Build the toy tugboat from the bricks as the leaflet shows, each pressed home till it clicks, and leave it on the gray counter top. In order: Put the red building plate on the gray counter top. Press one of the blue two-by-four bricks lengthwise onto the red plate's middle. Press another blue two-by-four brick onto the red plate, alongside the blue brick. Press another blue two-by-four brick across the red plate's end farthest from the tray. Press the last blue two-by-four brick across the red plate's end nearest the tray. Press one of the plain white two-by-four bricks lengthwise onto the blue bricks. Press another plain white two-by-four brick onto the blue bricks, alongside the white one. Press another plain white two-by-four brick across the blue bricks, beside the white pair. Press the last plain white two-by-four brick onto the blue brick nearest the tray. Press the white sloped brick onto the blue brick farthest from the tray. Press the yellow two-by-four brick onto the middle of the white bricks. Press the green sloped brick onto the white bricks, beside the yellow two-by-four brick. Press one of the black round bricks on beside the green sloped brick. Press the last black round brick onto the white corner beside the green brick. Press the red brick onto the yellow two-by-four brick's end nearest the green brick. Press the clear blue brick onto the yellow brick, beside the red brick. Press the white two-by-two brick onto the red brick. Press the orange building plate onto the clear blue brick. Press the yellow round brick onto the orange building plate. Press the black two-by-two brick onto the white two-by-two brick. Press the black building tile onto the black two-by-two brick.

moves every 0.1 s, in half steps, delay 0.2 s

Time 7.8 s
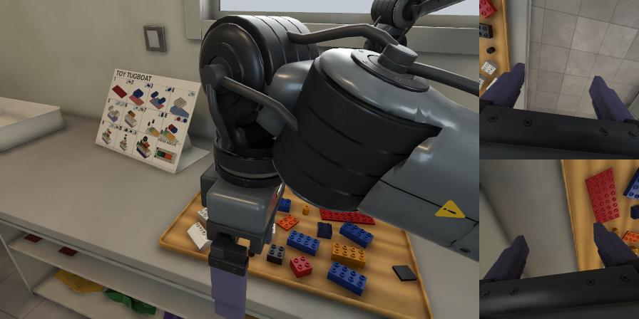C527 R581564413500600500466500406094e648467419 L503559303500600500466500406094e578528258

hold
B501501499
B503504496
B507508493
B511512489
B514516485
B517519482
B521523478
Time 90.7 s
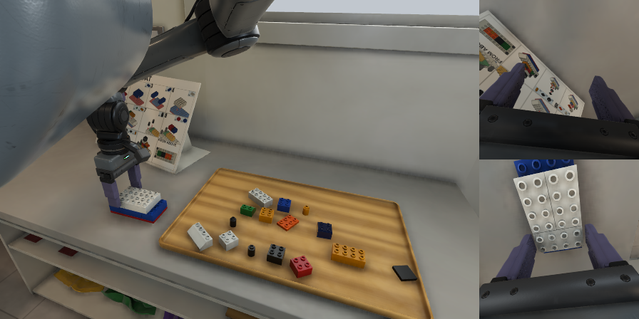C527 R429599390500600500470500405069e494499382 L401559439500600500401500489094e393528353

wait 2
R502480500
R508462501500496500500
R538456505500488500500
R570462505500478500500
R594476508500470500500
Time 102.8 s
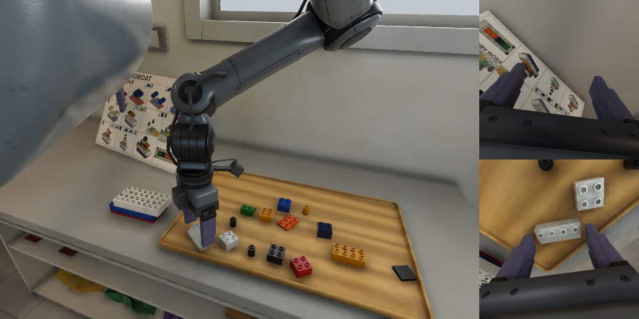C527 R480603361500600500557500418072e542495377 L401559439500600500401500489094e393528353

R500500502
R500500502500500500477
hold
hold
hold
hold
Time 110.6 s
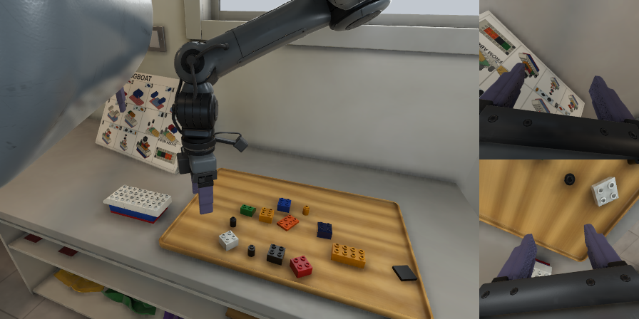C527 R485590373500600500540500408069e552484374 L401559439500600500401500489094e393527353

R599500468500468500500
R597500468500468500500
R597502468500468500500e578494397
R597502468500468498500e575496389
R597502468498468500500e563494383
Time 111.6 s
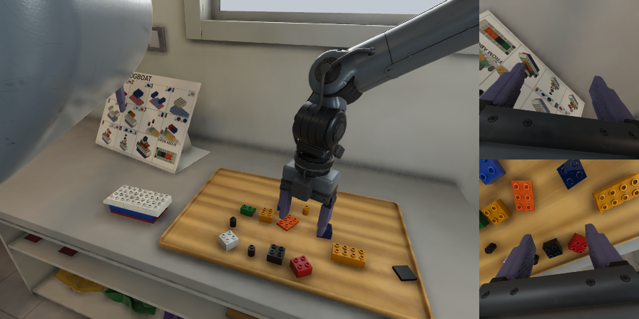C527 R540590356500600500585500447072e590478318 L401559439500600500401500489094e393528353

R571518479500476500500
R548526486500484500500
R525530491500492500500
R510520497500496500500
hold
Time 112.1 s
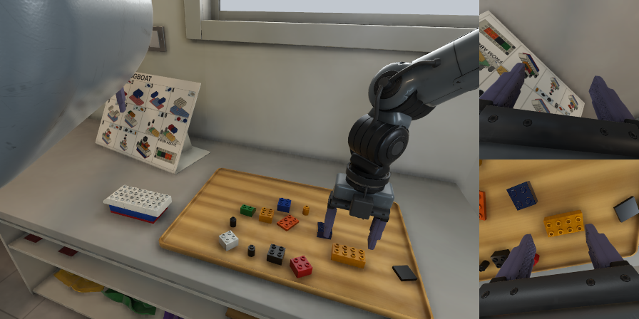C527 R558596350500600500594500466072e592475306 L401559439500600500401500489094e393528353

hold
hold
R498514500
R498530500
R500534500
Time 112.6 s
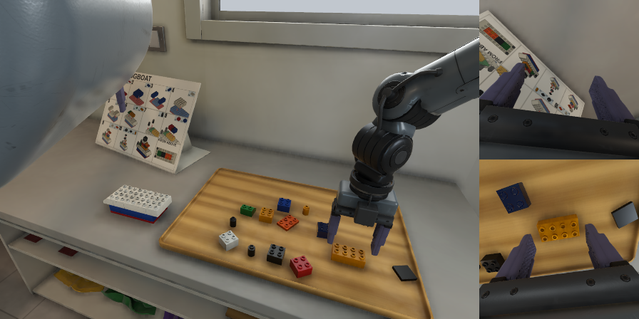C527 R559599350500600500594500467072e592476308 L401559439500600500401500489094e393528353

R500528500
R500516500
hold
hold
R500500500500500500477
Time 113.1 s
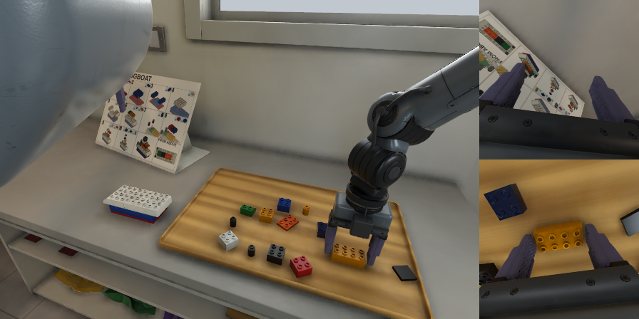C527 R559604350500600500594500467072e591477313 L401559439500600500401500489094e393528353

R500500500
hold
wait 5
R500480500
R494460501
R466452510
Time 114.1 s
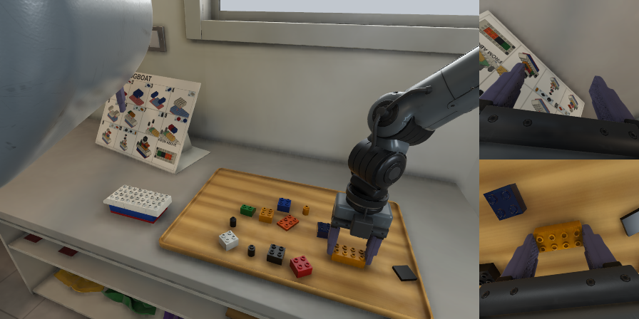C527 R559602350500600500594500467062e591477311 L401559439500600500401500489094e393528353

R437452522500498500500
R416464530
R405480530
R401488532
R401490532
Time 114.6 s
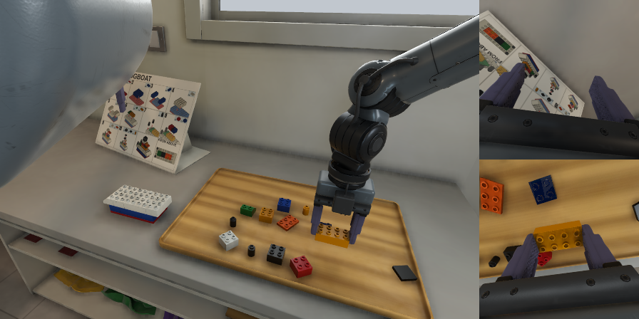C527 R541591355500600500595500468062e590478320 L401559439500600500401500489094e393528353

R401490532
R401490532
R401490534
R401490532e426514605
R403490532
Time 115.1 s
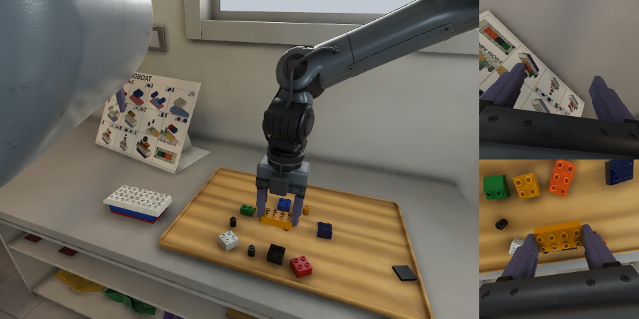C527 R517589363500600500595500468062e577485349 L401559439500600500401500489094e393528353

R403490532500498500500
R403490530
R401490532
R401490534e407504563
R401490532e404496556
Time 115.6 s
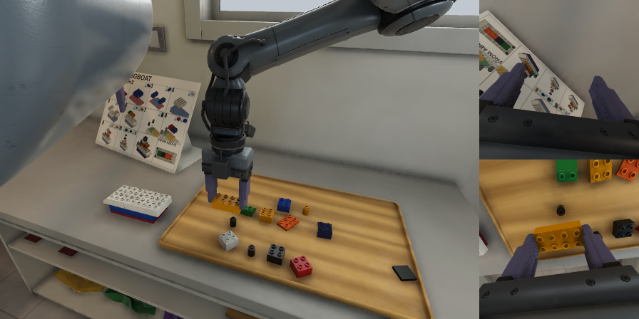C527 R487586372500600500595500468062e554488372 L401559439500600500401500489094e393528353

R401488532e401482552
R403490530e400480544
R405490532e405488532
R405490530
R410494529
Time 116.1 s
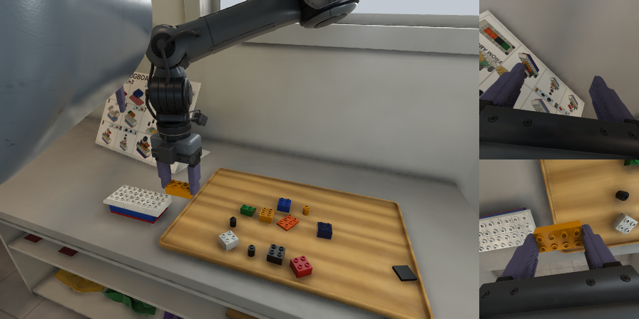C527 R462584380500600500595500468062e526485385 L401559439500600500401500489094e393528353

R418498526
R431506521
R445512519502498502500
R466520512
R483524506
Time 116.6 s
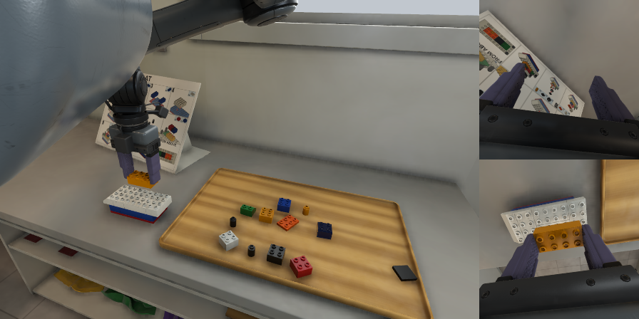C527 R440583386500600500595500469062e506487386 L401559439500600500401500489094e393528353

R494516501500500500500
hold
hold
R502506500
R500512500
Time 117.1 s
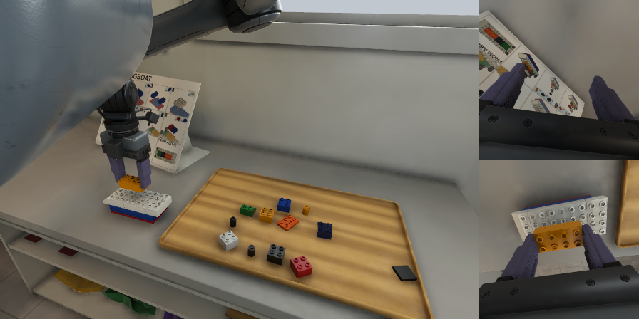C527 R436587388500600500595500469062e503489386 L401559439500600500401500489094e393528353

R500514500
R500514500
R500516500
R500516498
R500514500
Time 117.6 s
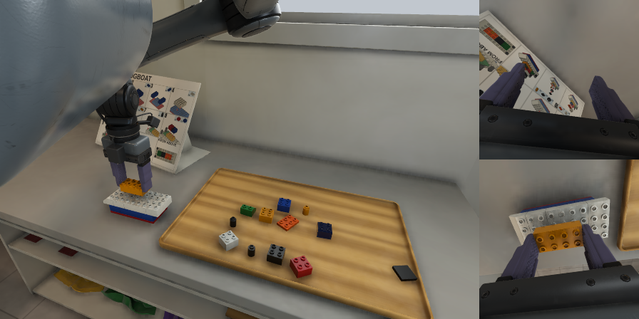C527 R436591388500600500595500469062e503491386 L401559439500600500401500489094e393528353

R500512500
R500508500
R500506500
R500506500
hold
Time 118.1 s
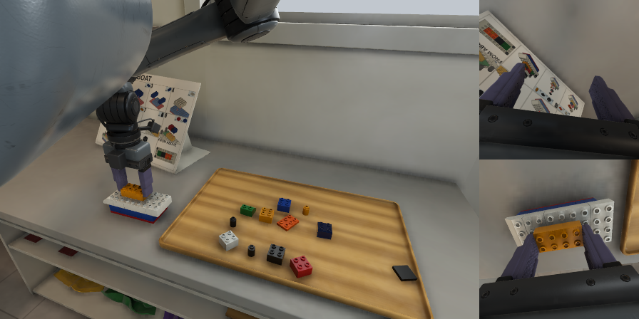C527 R436594388500600500595500469062e502493385 L401559439500600500401500489094e393528353

hold
R502520496
R505530495
R505530495
hold
hold
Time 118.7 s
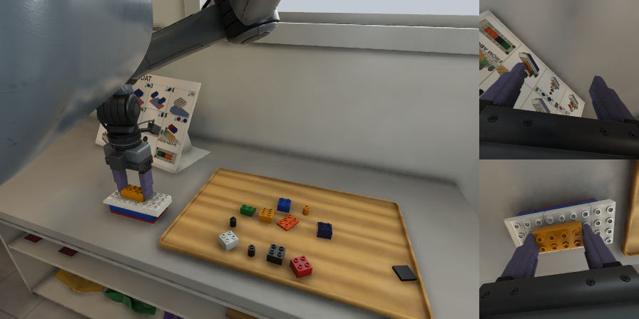C527 R436595388500600500595500469063e502493385 L401559440500600500401500489094e393527353

hold
R502514496
R502502500500500498510
R500500500500500498507
hold
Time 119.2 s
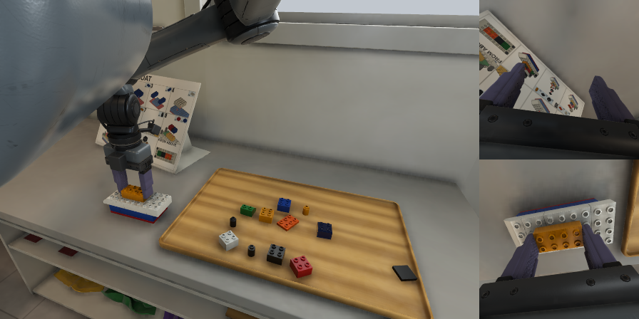C527 R436595388500600500595500469062e502493385 L401559439500600500401500489094e393528353

R500500500500500500500
hold
hold
hold
hold
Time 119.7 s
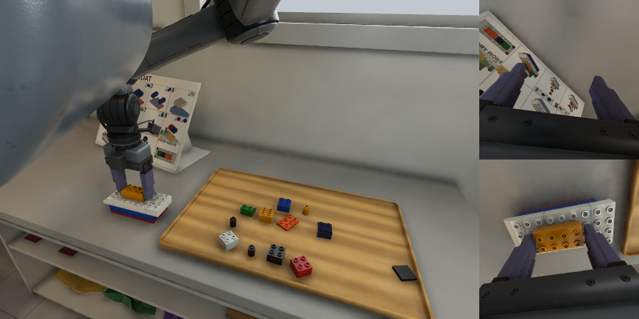C527 R436594388500600500595500469069e502493385 L401559439500600500401500489094e393528353

R502478500
R512458500500500500495e513470508
R546458500500502500500
R583472498500504500495
R605488497500506500500
R609502496498506500496
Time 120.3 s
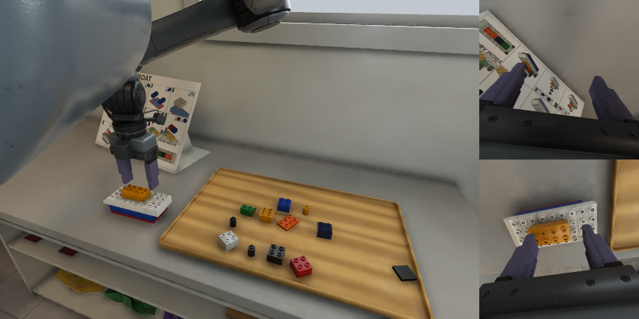C527 R446586388500600500595500468059e513487386 L401559439500600500401500489094e393528353

R609508496498504500500
R610510494500504500495e601488470
R611510496500506500500
R609508498500506500495
R607510496500504500500
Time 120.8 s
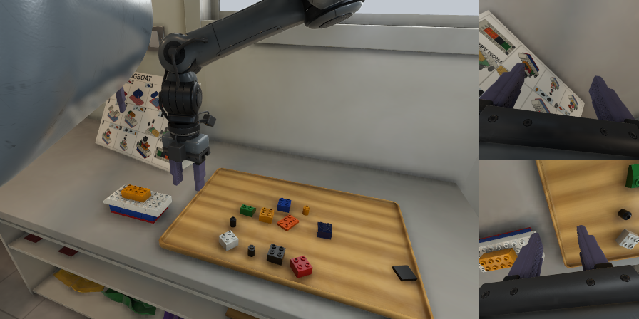C527 R480588387500600500593500462046e541485379 L401559439500600500401500489094e393528353

R603512495500504498497
R595516496500504498500
R581522498500504500500e554494456
R557530499
R530534500
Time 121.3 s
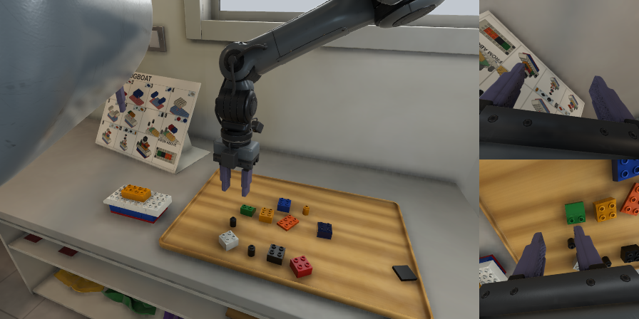C527 R505593386500600500591500459042e563484366 L401559439500600500401500489094e393527353

R512522500
hold
hold
hold
R498516500
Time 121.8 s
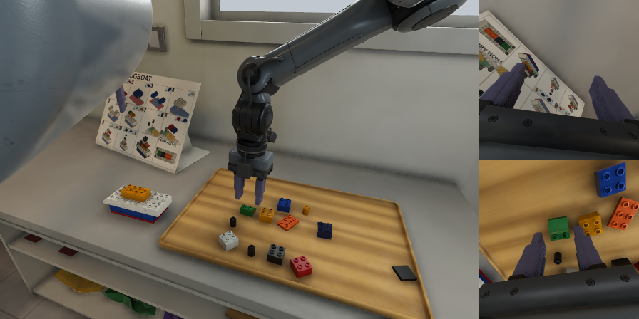C527 R508596386500600500591500459042e564485364 L401559439500600500401500489094e393527353

R500532500
R500534498
R500528500
R498516500
hold
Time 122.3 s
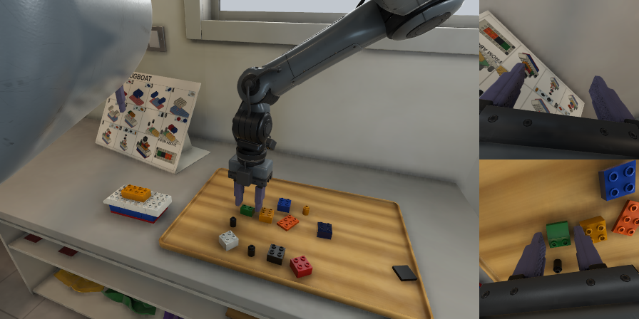C527 R508603386500600500591500459042e563488365 L401559439500600500401500489094e393527353

R500500500
R502500500500500500475
R500500500
hold
hold
hold
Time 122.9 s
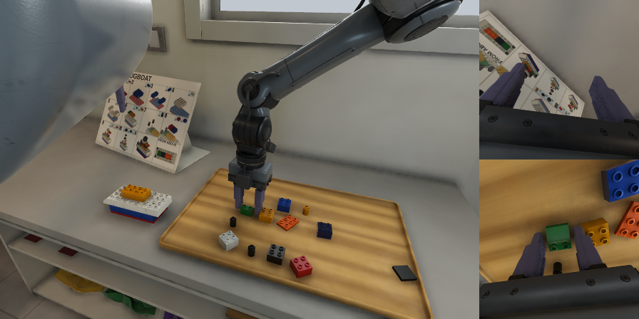C527 R507604386500600500591500459031e562489365 L401559439500600500401500489094e393527353

hold
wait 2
R500478500
R496456499500504500500
R480448501500516500500
R460452499498528500500
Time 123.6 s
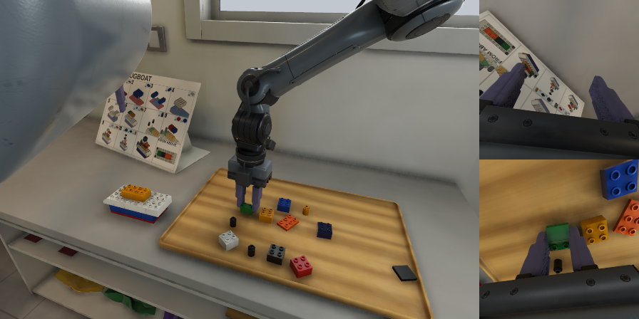C527 R507599386500600500591500458030e564487364 L401559439500600500401500489094e393527353

R448464499498536500500e470490528
R446476499500538500500
R448484499500538500500
R446488497500538500500
R444490499500538500500
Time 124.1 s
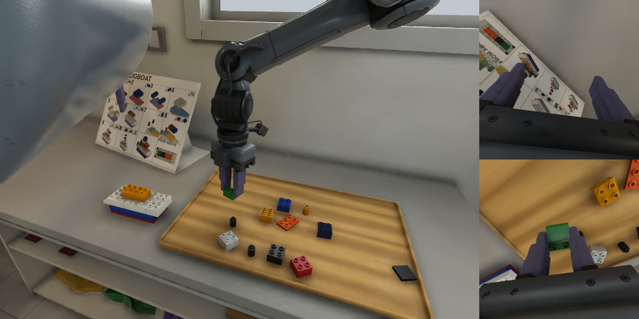C527 R493590385500600500570500429030e557485370 L401559439500600500401500489094e393527353

R446490499500538500500
R448490499500538500500
R448490499500538500500
R446490499500538500500
R446490499500538500500e451500524
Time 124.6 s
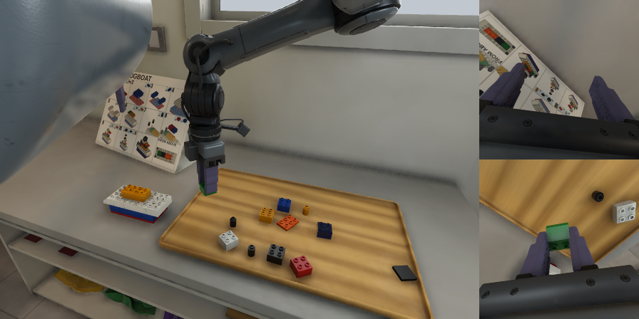C527 R479587385500600500543500410030e545488377 L401559439500600500401500489094e393527353

R448490499500538500500e446482527
R448488499500538500500e449484524
R446488499500538500500e449492520
R446492497500538500500e447486519
R446494497500536500500e445486517
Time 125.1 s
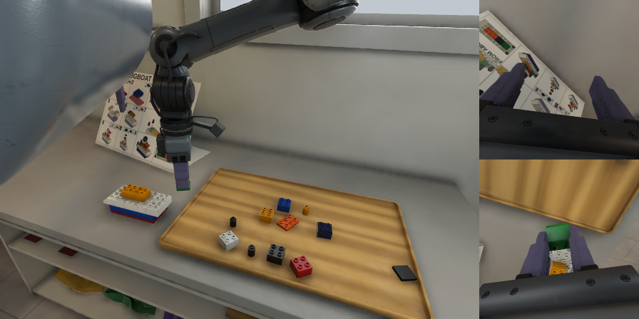C527 R464584385500600500509500400030e531486383 L401559439500600500401500489094e393528353

R448496499500536500500
R450502500500536500500
R454508498500534500500e457506507
R468516500500524502500e459492507
R484522500500512500500
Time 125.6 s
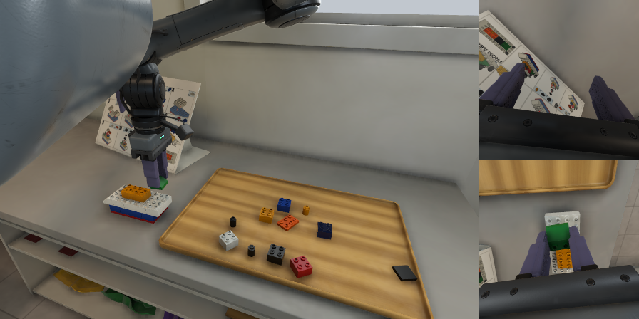C527 R449585384500600500472500404030e517486386 L401559439500600500401500489094e393528353

R494514499
hold
hold
hold
R500506500
R500512500
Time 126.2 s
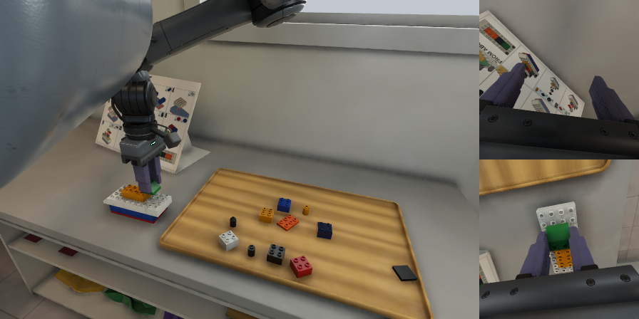C527 R448587384500600500469500405030e513486386 L401559439500600500401500489094e393528353

R500516500
R500516502
R500516502
R500514500
R500514500
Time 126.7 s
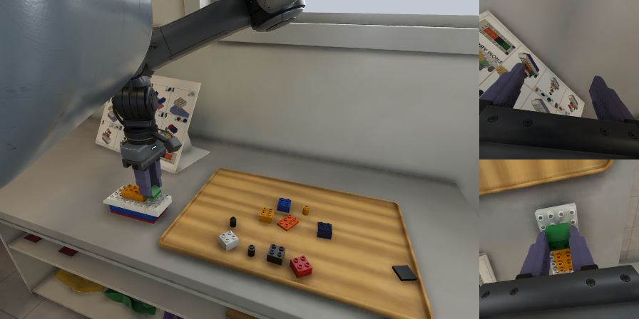C527 R448591384500600500469500405030e513488386 L401559439500600500401500489094e393528353

R500512500
R500508500
R500506500
R500506500
hold
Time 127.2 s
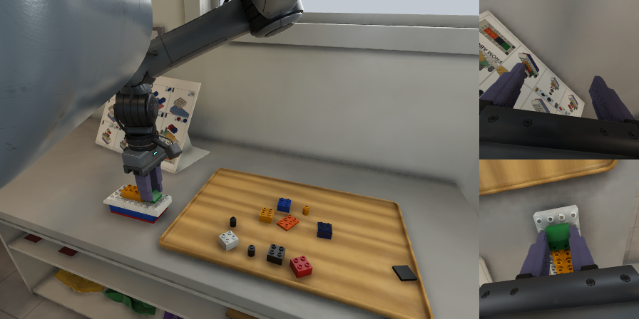C527 R448594384500600500469500405030e512490386 L401559439500600500401500489094e393528353

R500506498
hold
hold
R502514496
R502522496
R502522496
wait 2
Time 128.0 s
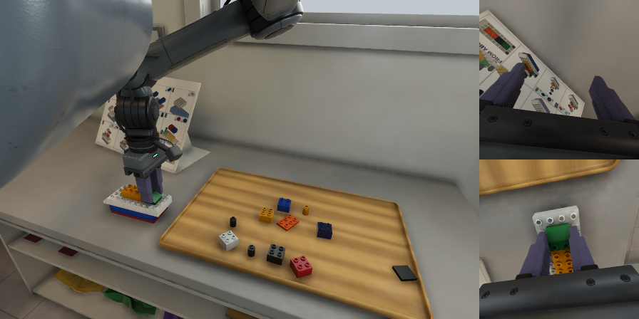C527 R448595384500600500470500405030e512491385 L401559440500600500401500489094e393528353

R502510498
R500502500500500500510
R500500500500500500507
hold
hold
hold
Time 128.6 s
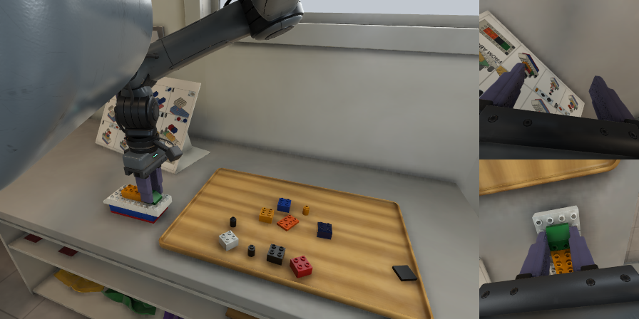C527 R448595384500600500470500405035e513491385 L401559439500600500401500489094e393528353

hold
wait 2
R502480500
R508462499500500500497
R537460493500502500500e540468501
R571468483
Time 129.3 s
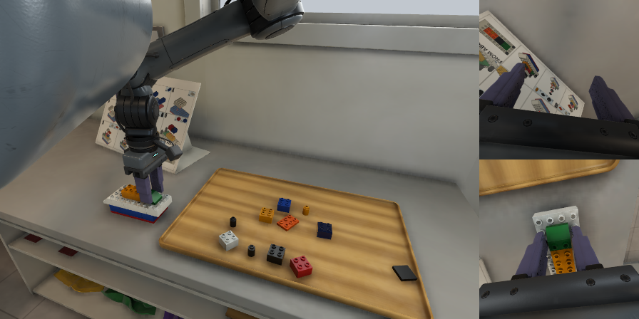C527 R449590384500600500470500405037e514489386 L401559439500600500401500489094e393528353

R592486477500502500497
R598502476500502500495
R600510476
R600512478e591492463
R598514478498502500500e584492458
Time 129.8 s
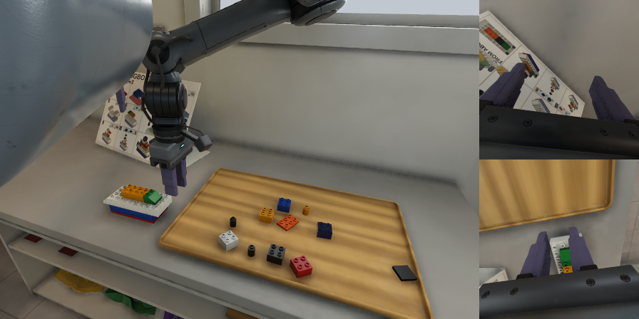C527 R472587379500600501468500405029e538485381 L401559439500600500401500489094e393528353

R591514479498502500496e580496454
R581518480500502500500e573500453
R569524483
R548530488
R527532493
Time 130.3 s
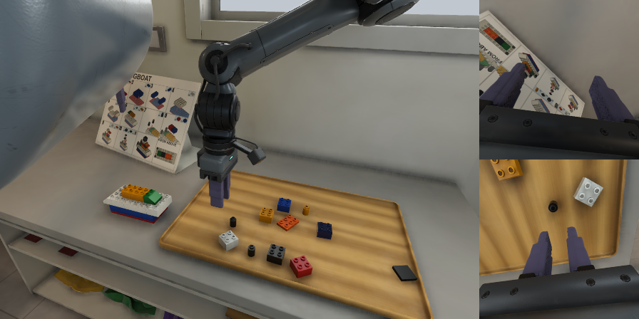C527 R496592374500600500466500406025e559484369 L401559439500600500401500489094e393528353

R510520499
R502508500
hold
hold
R500514500
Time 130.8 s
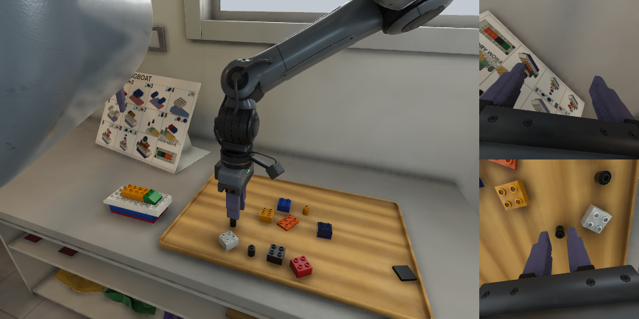C527 R499597373500600500467500406025e561486367 L401559439500600500401500489094e393528353

R500530500
R498534500
R500528500
R500516500
hold
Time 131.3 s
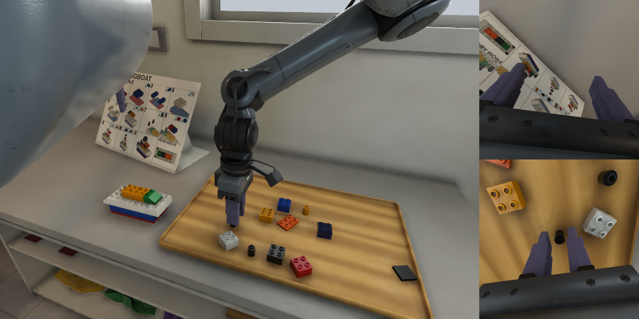C527 R499603373500600500466500406025e560490367 L401559439500600500401500489094e393528353

R500500502
R500500502500500500475
hold
hold
hold
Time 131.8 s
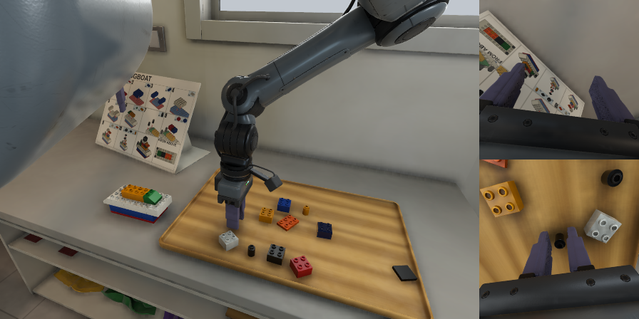C527 R499604373500600500466500406025e559490367 L401559439500600500401500489094e393528353

hold
hold
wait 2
R500480500
R496460501e501474504
R471446502
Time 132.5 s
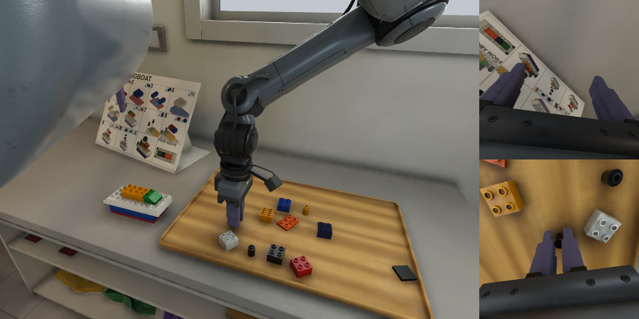C527 R499602373500600500467500406014e560489367 L401559439500600500401500489094e393528353

R441442505
R416452507500498500500
R406464508
R402470508500498500500e409494551
R404474508e408492545
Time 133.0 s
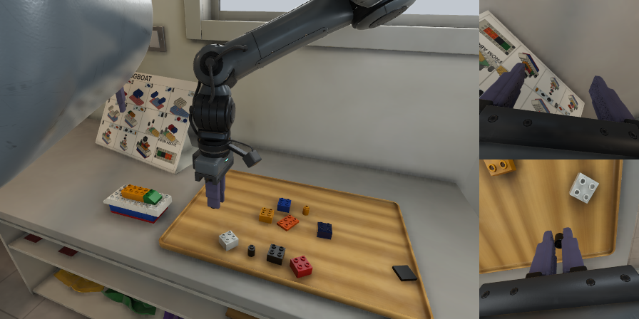C527 R480588374500600500467500405014e548485376 L401559439500600500401500489094e393528353

R408480508500498500500
R416484507
R427492505500498500500
R439502504500498500500
R461514503
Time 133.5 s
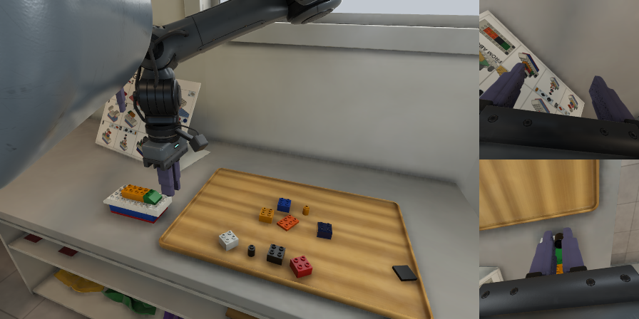C527 R459584376500600500469500405014e525484385 L401559439500600500401500489094e393528353

R482522502
R496516499
hold
hold
hold
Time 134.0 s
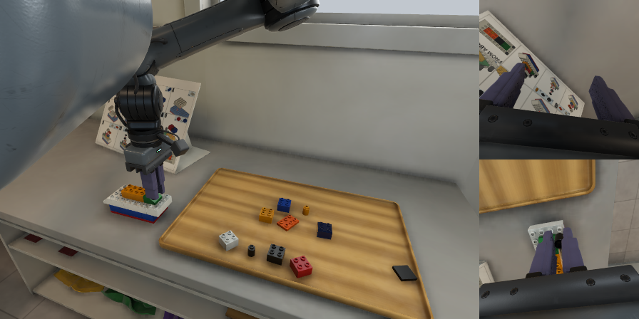C527 R453587376500600500469500405014e519487386 L401559439500600500401500489094e393528353

hold
R500506502
R500512502
R500514500
R500514498
R500516500
R500516500e494504499
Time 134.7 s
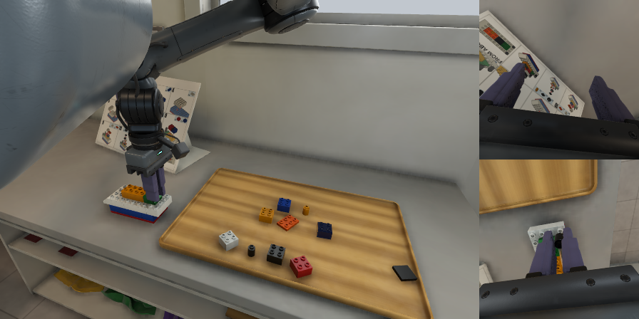C527 R453590376500600500469500405014e519489385 L401559439500600500401500489094e393528353

R500514500
R500510500
R500510500
R500508500
hold
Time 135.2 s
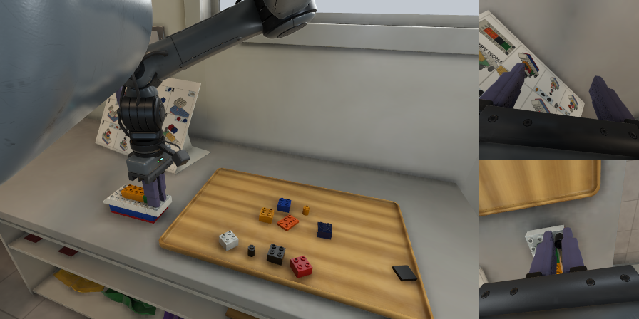C527 R453593376500600500469500405014e518491385 L401559439500600500401500489094e393528353

R500502500
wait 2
R498508500
R498512500
R498510500
hold
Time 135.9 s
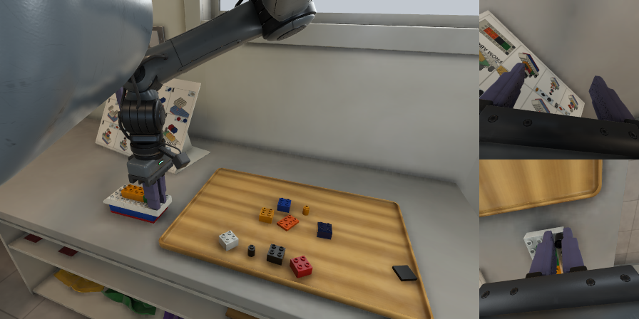C527 R453595376500600500469500405014e517491385 L401559439500600500401500489094e393528353

hold
R500504500
R500500500500500500510
R500500500500500500507
hold
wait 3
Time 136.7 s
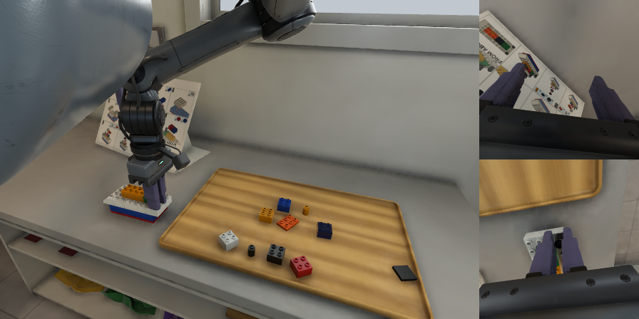C527 R453595376500600500469500405021e518491385 L401559439500600500401500489094e393528353

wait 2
R500482500
R506464497
R534458486
R564464472
R581482462500502500500e577482484
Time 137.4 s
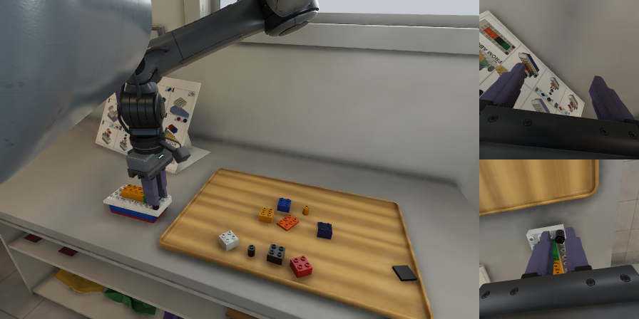C527 R458587374500600500469500405021e522488385 L401559439500600500401500489094e393528353

R588500459500502500503e580490476
R590508457e585496468
R592510457498502500500
R592510457
R590510457
